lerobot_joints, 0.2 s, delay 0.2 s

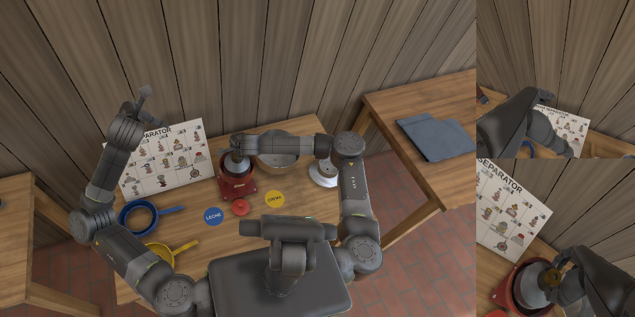R joints 89 23 -99 93 53 -68 76, 545 -40 1008, 0 -1 -100, 100 7 0, 44, tips 15 17 124, 24 76 125, 6 76 125, -10 41 66, -22 39 60. L joints 80 41 -30 107 50 -108 90, 520 232 1336, 41 -49 -77, -76 -64 0, 96, tips 15 12 123, 21 -106 124, 4 -106 125, -13 -107 122, -28 -104 102. Torso joints 379. Base. Camera -122 126 2040, 52 -13 -84, -23 -97 1
{"right_j1.pos": 89.5, "right_j2.pos": 23.2, "right_j3.pos": -99.4, "right_j4.pos": 92.9, "right_j5.pos": 52.5, "right_j6.pos": -68.2, "right_j7.pos": 75.9, "right_grip.pos": 45, "right_thumb_x.pos": 14.5, "right_thumb_y.pos": 17.3, "right_thumb_z.pos": 124.0, "right_index_x.pos": 23.5, "right_index_y.pos": 75.8, "right_index_z.pos": 125.4, "right_middle_x.pos": 5.9, "right_middle_y.pos": 76.0, "right_middle_z.pos": 125.2, "right_ring_x.pos": -10.2, "right_ring_y.pos": 40.6, "right_ring_z.pos": 66.3, "right_little_x.pos": -21.7, "right_little_y.pos": 39.3, "right_little_z.pos": 59.6, "left_j1.pos": 80.1, "left_j2.pos": 40.6, "left_j3.pos": -30.5, "left_j4.pos": 107.4, "left_j5.pos": 50.4, "left_j6.pos": -107.7, "left_j7.pos": 90.2, "left_grip.pos": 100, "left_thumb_x.pos": 15.0, "left_thumb_y.pos": 12.0, "left_thumb_z.pos": 123.1, "left_index_x.pos": 21.1, "left_index_y.pos": -105.6, "left_index_z.pos": 124.2, "left_middle_x.pos": 4.0, "left_middle_y.pos": -106.2, "left_middle_z.pos": 125.3, "left_ring_x.pos": -12.5, "left_ring_y.pos": -106.9, "left_ring_z.pos": 121.5, "left_little_x.pos": -28.1, "left_little_y.pos": -104.4, "left_little_z.pos": 102.2, "t1.pos": 378.7, "forward.pos": 0.0, "left.pos": 0.0, "turn_left.pos": 0.0}

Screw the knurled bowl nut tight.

{"right_j1.pos": 89.9, "right_j2.pos": 26.0, "right_j3.pos": -99.5, "right_j4.pos": 93.5, "right_j5.pos": 55.2, "right_j6.pos": -60.9, "right_j7.pos": 65.7, "right_grip.pos": 45, "right_thumb_x.pos": 14.4, "right_thumb_y.pos": 17.4, "right_thumb_z.pos": 124.0, "right_index_x.pos": 23.5, "right_index_y.pos": 75.8, "right_index_z.pos": 125.4, "right_middle_x.pos": 5.9, "right_middle_y.pos": 75.9, "right_middle_z.pos": 125.2, "right_ring_x.pos": -10.2, "right_ring_y.pos": 40.7, "right_ring_z.pos": 66.4, "right_little_x.pos": -21.5, "right_little_y.pos": 39.3, "right_little_z.pos": 59.6, "left_j1.pos": 80.5, "left_j2.pos": 40.4, "left_j3.pos": -30.5, "left_j4.pos": 107.2, "left_j5.pos": 50.5, "left_j6.pos": -107.9, "left_j7.pos": 90.1, "left_grip.pos": 100, "left_thumb_x.pos": 15.0, "left_thumb_y.pos": 11.9, "left_thumb_z.pos": 123.1, "left_index_x.pos": 21.1, "left_index_y.pos": -105.6, "left_index_z.pos": 124.2, "left_middle_x.pos": 4.0, "left_middle_y.pos": -106.2, "left_middle_z.pos": 125.3, "left_ring_x.pos": -12.6, "left_ring_y.pos": -106.9, "left_ring_z.pos": 121.5, "left_little_x.pos": -28.1, "left_little_y.pos": -104.4, "left_little_z.pos": 102.2, "t1.pos": 376.7, "forward.pos": 0.2, "left.pos": 0.1, "turn_left.pos": 0.0}
